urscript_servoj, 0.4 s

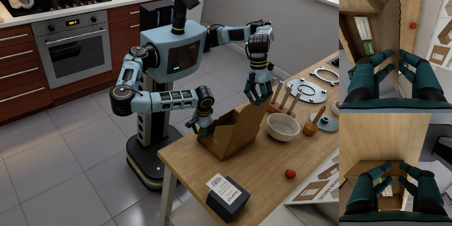R joints 86 49 -86 114 -87 84 63, 429 -125 96, -1 17 -99, -100 -3 0, 14, tips 19 -15 131, 19 15 131, -19 15 131, -19 -15 131. L joints 116 14 -90 75 -85 93 62, 549 22 302, 35 1 -94, 94 2 35, 7, tips 19 10 131, 19 -13 131, -19 -11 131, -19 12 131. Torso joints 604. Base. Camera 922 -755 906, -56 48 -67, 60 80 8
servoj([1.5076, 0.8526, -1.4931, 1.9832, -1.5204, 1.4615, 1.0984]) # right
rq_move(224) # right
set_thumb([0.019, -0.015, 0.131]) # right
set_index([0.019, 0.015, 0.131]) # right
set_middle([-0.019, 0.015, 0.131]) # right
set_ring([-0.019, -0.015, 0.131]) # right
servoj([2.0290, 0.2397, -1.5668, 1.3032, -1.4878, 1.6277, 1.0868]) # left
rq_move(238) # left
set_thumb([0.019, 0.010, 0.131]) # left
set_index([0.019, -0.013, 0.131]) # left
set_middle([-0.019, -0.011, 0.131]) # left
set_ring([-0.019, 0.012, 0.131]) # left
set_torso([0.604])
set_base([0.000, 0.000, 0.0000])

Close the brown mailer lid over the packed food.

servoj([1.5001, 0.8539, -1.4974, 1.9835, -1.5292, 1.4539, 1.0970]) # right
rq_move(223) # right
servoj([2.0642, 0.3349, -1.5939, 1.5872, -1.6084, 1.5500, 1.2703]) # left
rq_move(255) # left
set_thumb([0.019, 0.008, 0.131]) # left
set_index([0.019, -0.007, 0.131]) # left
set_middle([-0.019, -0.009, 0.131]) # left
set_ring([-0.019, 0.006, 0.131]) # left
set_base([0.000, 0.000, -0.0004])
